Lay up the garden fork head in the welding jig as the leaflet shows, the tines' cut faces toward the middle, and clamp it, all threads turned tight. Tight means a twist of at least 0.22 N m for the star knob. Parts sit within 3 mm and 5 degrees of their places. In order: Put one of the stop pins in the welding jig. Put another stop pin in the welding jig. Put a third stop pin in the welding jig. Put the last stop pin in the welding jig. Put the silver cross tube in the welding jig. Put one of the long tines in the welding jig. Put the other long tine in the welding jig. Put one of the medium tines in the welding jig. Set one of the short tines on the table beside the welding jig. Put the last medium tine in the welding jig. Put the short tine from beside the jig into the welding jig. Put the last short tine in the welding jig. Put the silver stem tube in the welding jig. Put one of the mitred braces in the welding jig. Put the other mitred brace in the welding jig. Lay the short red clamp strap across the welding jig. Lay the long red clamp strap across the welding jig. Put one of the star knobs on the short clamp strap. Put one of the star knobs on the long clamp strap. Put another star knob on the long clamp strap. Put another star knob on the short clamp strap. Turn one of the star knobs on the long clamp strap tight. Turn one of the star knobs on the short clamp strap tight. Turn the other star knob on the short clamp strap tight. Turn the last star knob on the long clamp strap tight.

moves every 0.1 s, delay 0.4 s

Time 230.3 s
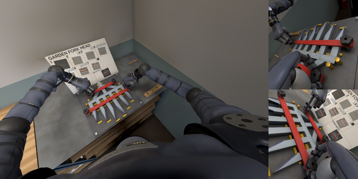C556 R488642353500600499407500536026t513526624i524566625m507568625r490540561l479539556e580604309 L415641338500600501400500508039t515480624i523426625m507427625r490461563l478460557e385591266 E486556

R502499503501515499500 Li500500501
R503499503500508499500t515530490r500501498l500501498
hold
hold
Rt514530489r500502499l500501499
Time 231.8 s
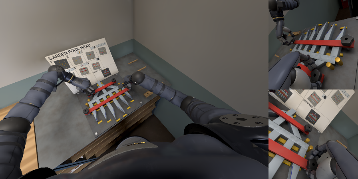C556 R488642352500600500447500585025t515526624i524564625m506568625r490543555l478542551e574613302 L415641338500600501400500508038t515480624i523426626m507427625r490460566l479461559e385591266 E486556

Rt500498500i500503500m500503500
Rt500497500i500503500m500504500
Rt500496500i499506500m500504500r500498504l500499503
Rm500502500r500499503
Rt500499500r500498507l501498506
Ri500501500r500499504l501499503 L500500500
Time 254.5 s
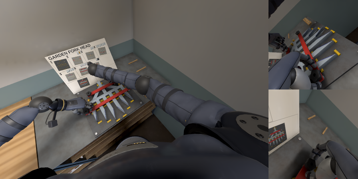C556 R457641369500600500568500574038t514520624i523573625m507574626r490541564l478539559e512587315 L421641303500600500415500448038t515480624i524426626m506427625r490460565l478461559e366580222 E486556

R499501501500464500500e543493527 L500502501500477500500i500506500
R502502500500453500500 L501501500500469500500t500496500i500506500m500505500
R503502499499450500500e554495521 L501500500500468501500t500496500i500501500m500505500
R501501498499449500500 L501499500501478500500t500499500i500503499m500501500
R499500499499449500500 Lt502487497i499508498m500505498r500499499l500500499
R499499500500464501500 L499500500500500500500t504476493i498513497m500510496r500500497l501500497
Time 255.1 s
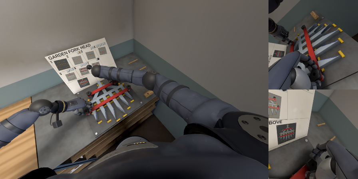C556 R457641369500600501538499593038t515520624i523573625m507574626r490540566l478539560e522585320 L421642303500600500429500430030t515476624i524431626m506431625r490460566l478461559e366578220 E486556

R501499501500485501500 L500500500t505475492i498512496m500511495
L500500500500512500500t504478494i498512497m499510497r500500497
R500499500 L500500500500527500500r500500497l501499498
L500500499500537500500l501499498
R500500500 L501500499500541500500t500477493i499514496r500500497l500500498
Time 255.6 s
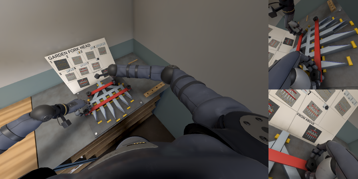C556 R457642369500600500461500592038t515520624i523573625m507574626r490540566l478539560e544583328 L421642303500600500448500415026t514475624i524434626m507433625r490460564l479461557e366577217 E486556

L502500499500539500500t496476492i498517495m501509496l500500498
L502500498499533500500t492474490i498518494m501510496r500499497l500500498
L503500497499527500500t488473490i498519494l500499498
L502499496500522500500t486473490r500499498
L502499496500515500500t484473490r500499499l500499499
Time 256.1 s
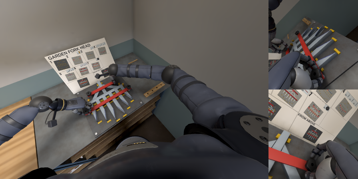C556 R457642369500600500460500592038t515520624i523573625m507574626r490540566l478539560e545583328 L420642303499600501410500456023t524473624i524432626m504436625r490460560l479460554e366579223 E486556

hold
Lt485473489i497513495m502511495r500499499l500499499
hold
Lt484473489r499499499
hold
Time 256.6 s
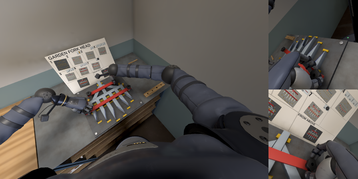C556 R456642369500600500460500592038t515520624i523573625m507574626r490540566l478539560e545583328 L421642303500600501400500493021t525472624i525436625m504436625r490459557l478459552e368584232 E486556

Lt483473489i498513496r500499499
R501500501
hold
hold
hold
